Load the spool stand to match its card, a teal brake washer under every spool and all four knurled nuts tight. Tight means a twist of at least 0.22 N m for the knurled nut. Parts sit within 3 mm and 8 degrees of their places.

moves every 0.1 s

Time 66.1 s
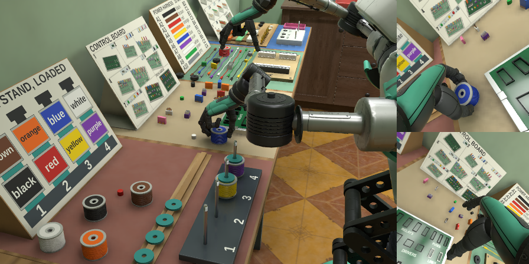C529 R533604591500600500404500529096t515488623i523606624m506606625r490540567l479539560e632586609 L514653533497600498596502471045t515487624i524427626m506426625r490459564l479461558e536597440

L500497499r500500497
L500487500t501485498i499508498m500508498r500500497l501499497
L500475499t501486498r500500497
L500465491r500500497l500500498e499483490
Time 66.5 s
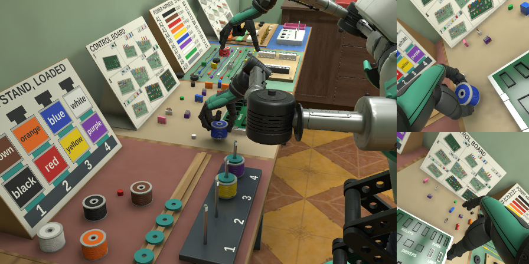C529 R533604591500600500404500529096t515488623i523606624m506606625r490540567l479539560e632586609 L514646532497600498596502471044t515486624i523427625m506427625r490460561l479460555e536595440

L500461481m500507498r500500497l500500498e499480481
L501464469e500483470
L502471460i500507499r500499498l500499498e502487461
L502475455
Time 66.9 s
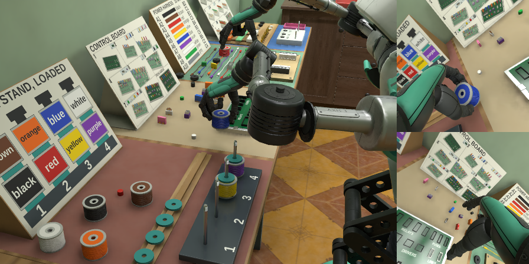C529 R533603591500600500404500529096t515488623i523606624m506606625r490540567l479539560e632586609 L514632518497600499596502471044t515486624i524427625m506427625r490459558l479460552e536588428

L502475454
L501475455i499507499r499499499l500499499
L501476455499500499500
L502480453e516494456
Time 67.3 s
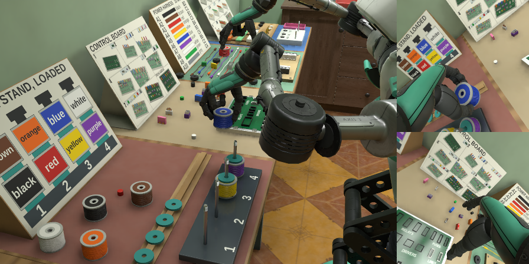C529 R533604591500600500404500529096t515488623i523606624m506606625r490540567l479539560e633586609 L515622499497600499596502471044t515486624i524427625m506427625r490458557l478459551e539585409

L502485451r500499499e520496454
L502491449
L502496449
L501498449
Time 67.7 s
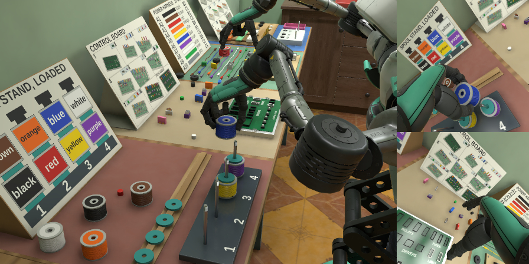C529 R533604591500600500404500529096t515488623i523606624m506606625r490540567l479539560e632586609 L515619477498600498596502471044t515486624i524427625m506427625r490458556l478459551e549586389

L502498449
L502498454
L502499462
L500499478
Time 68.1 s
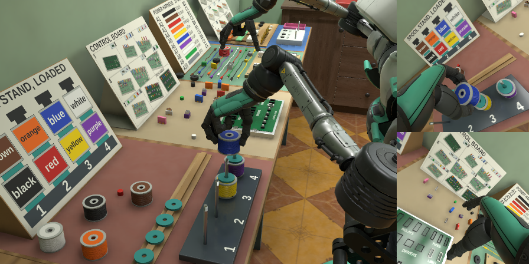C529 R533603591500600500404500529096t515488623i523606624m506606625r490540567l479539560e632586609 L516619459498600498596501471044t515486624i524427625m506427625r490457556l478459551e564590373

hold
L500499500
hold
hold
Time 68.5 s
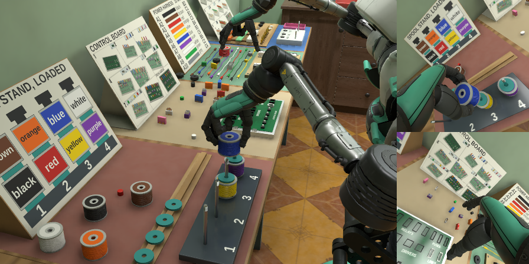C529 R533604591500600500404500529096t515488623i523606624m506606625r490540567l479539560e632586609 L516618459498600498596501471044t515486624i524427625m506427625r490457556l478459551e565590372

hold
L500499499
hold
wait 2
L499505500
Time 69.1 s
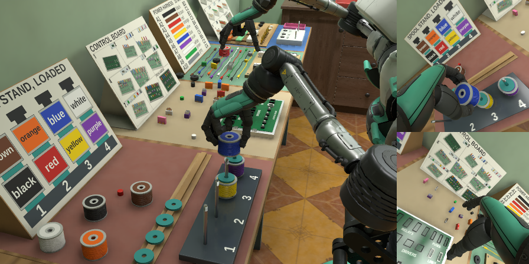C529 R533604591500600500404500529096t515488623i523606624m506606625r490540567l479539560e632586609 L516618458498600498596501471044t515486624i524427625m506427625r490457556l478459551e565590372

L497510501
L498511501
L500508500
L501505499
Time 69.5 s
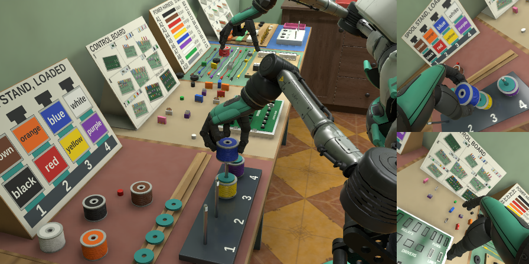C529 R533604591500600500404500529096t515488623i523606624m506606625r490540567l479539560e632586609 L515623459498600498596501471044t515486624i524427625m506427625r490457556l478459551e566591372

L501504500
L500506500
L500509500
L500519500
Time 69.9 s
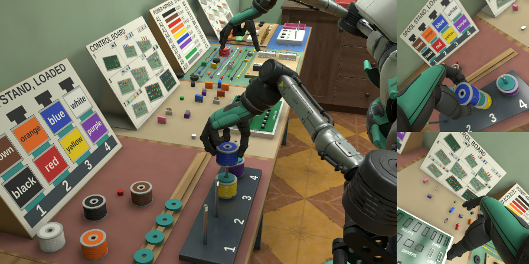C529 R533604591500600500404500529096t515488623i523606624m506606625r490540567l479539560e632586609 L515626458498600498596501471044t515486624i524427625m506427625r490457556l478459551e566592372

L501529500
L501525500
L500514500
hold
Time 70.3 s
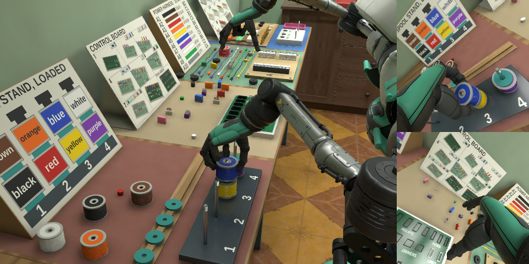C529 R533604591500600500404500529096t515488623i523606624m506606625r490540567l479539560e632586609 L515636459498600498596501471044t515486624i524427625m506427625r490457556l478459551e567594371

hold
hold
L500500500500501500500t501493499i499504499m500504499
L500500500500502500500t500499500i500501500m500501500
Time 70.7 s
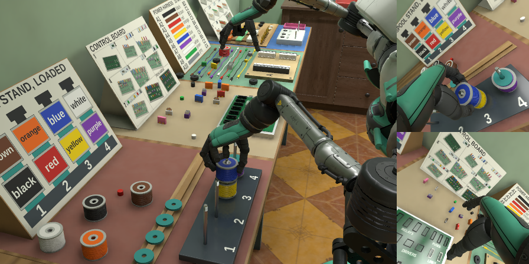C529 R533604591500600500404500529096t515488623i523606624m506606625r490540567l479539560e632586609 L515636459498600498595501470045t515487624i524427625m506427625r490457556l478459551e567594371

L500499500500501500500t500501500i500499500m500499500
L501496500500499500500t500501500i500498500m500498500
L501486500t500501500i500497500m500497500
L498475499500499500500t500502500i500497500m500497500e498492501
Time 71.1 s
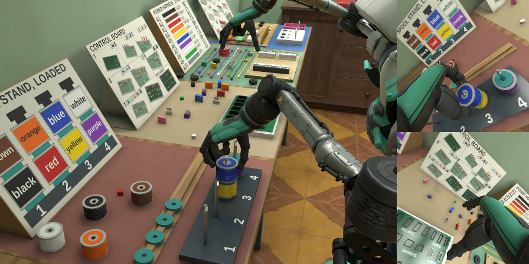C529 R533604591500600500404500529096t515488623i523606624m506606625r490540567l479539560e632586609 L515632458498600498596501471050t515489624i524424625m507424626r490457556l478459551e567594371

L489470492t500506500i500490500m500491500r500500503l500500502e501489499
L478472484t500504500r500501504l500501503e503493498
L467483476t500501500r500503504l501502506
L460495471r500501505
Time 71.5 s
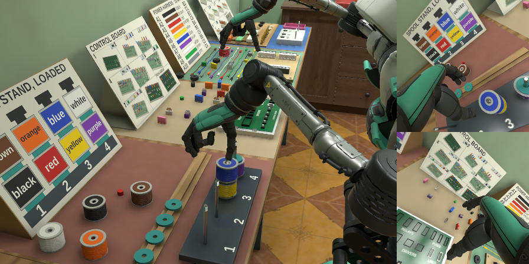C529 R533604591500600500404500529096t515488623i523606624m506606625r490540567l479539560e632586609 L504623451499600498596500471062t515493624i524415625m507416625r490460561l479460556e568591370

L457503470t500498500r500501505l500500503
L459510471t500499500r500500504l500500502
L464523474l500500502
L470534478500500501500
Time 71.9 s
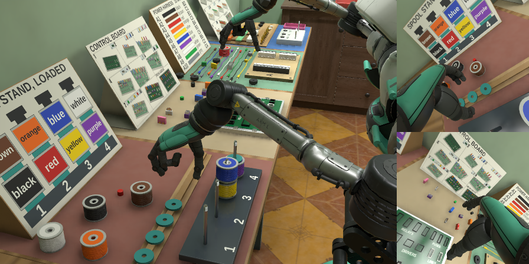C529 R533604591500600500404500529096t515488623i523606624m506606625r490540567l479539560e632586609 L487629439499600498596500471061t515491624i524415625m507416625r490460565l478461559e568593370

L476537482r500500501
L481533486
L489519493
L497507498
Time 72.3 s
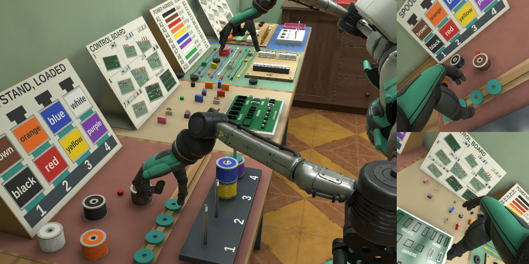C529 R533604591500600500404500529096t515488623i523606624m506606625r490540567l479539560e632586609 L480640435499600498596500470061t515491624i524415625m507416625r490460566l478461559e567595371

hold
hold
hold
hold
L500510500t500495500i500505500m500505500
